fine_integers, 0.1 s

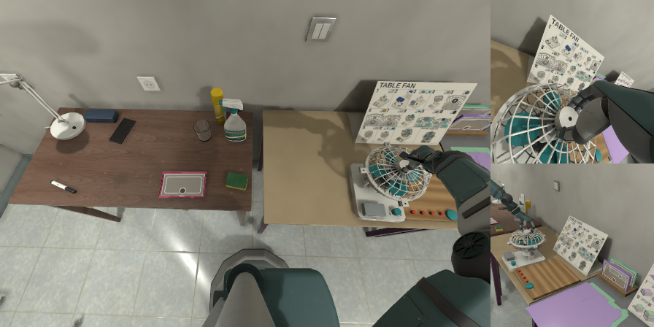R 530 535 224, 1 0 -100, 67 74 1, 41, tips 16 17 124, 21 72 126, 4 74 125. Base. Head 90 65. Camera -60 234 884, 0 42 -91, 100 0 0
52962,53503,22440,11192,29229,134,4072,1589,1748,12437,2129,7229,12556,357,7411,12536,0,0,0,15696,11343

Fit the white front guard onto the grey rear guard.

52874,53421,22780,11189,29212,129,2581,1589,4048,11937,2025,5581,12155,478,6525,12338,-14,0,-2,15694,11343
